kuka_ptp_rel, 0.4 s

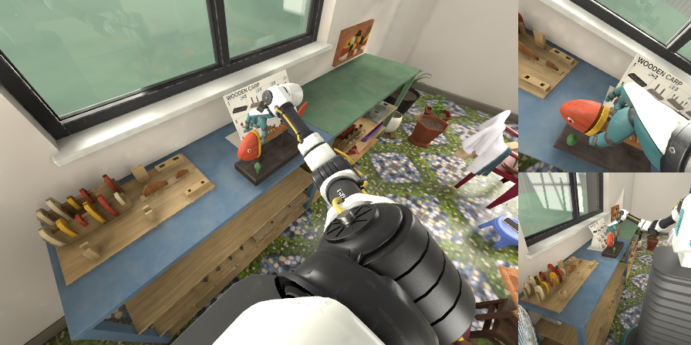R joints 30 45 76 57 -74 -6, 540 -492 216, 1 21 -98, 100 0 1, 54, tips 15 -1 125, 14 93 126, 6 44 68, -10 41 59, -22 40 54. Torso joints 440. Base. Head -43 49. Camera 49 -59 740, 48 -44 -76, -68 -73 0

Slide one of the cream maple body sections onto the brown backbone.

PTP_REL {A1 1.49, A2 -4.24, A3 6.68, A4 -8.94, A5 -2.17, A6 10.55}
GRIP(55.4)
SET_middle({middle_x 0.0, middle_y 0.1, middle_z 3.8})
SET_ring({ring_x 0.1, ring_y -1.0, ring_z 6.2})
SET_little({little_x 0.9, little_y -1.4, little_z 4.3})
